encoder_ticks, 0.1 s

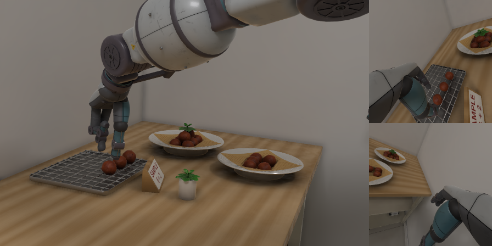R joints 34 -23 -32 136 -37 -115 4, 505 63 141, 0 0 -100, 100 0 0, 119, tips 21 -14 152, 30 130 154, 6 130 155. L joints -32 103 33 70 115 -32 -15, 698 794 78, -1 1 -100, -100 -8 1, 31, tips 21 -23 154, 21 -93 155, 9 -55 93. Torso joints 453. Base. Camera -319 1208 384, 84 -50 -22, -50 -86 6
2431,1791,1679,3596,1628,742,2096,119,21,-14,152,30,130,154,6,130,155,1683,3215,2420,2849,3356,1679,1880,31,21,-23,154,21,-93,155,9,-55,93,453,0,0,2048

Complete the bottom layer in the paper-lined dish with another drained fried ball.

2431,1791,1679,3596,1628,742,2096,119,21,-14,152,30,130,154,6,130,155,1674,3217,2421,2848,3361,1685,1876,29,21,-25,154,21,-91,155,9,-55,93,453,0,0,2048
